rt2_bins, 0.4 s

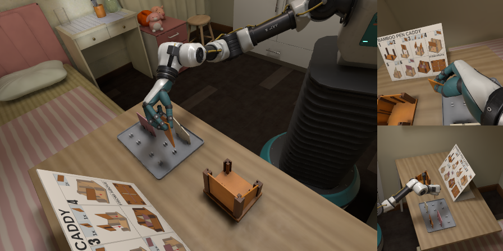R 605 -505 180, 44 58 -68, 78 -62 -2, 1, tips 15 36 125, 24 51 126, 6 53 125, -10 41 62, -21 40 56. Base. Camera 932 -211 601, -59 -39 -71, -45 89 -11

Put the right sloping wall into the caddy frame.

0 144 150 142 127 132 73 255 128 128 128 128 128 128 128 128 128 128 128 128 128 128 128 128 128 128
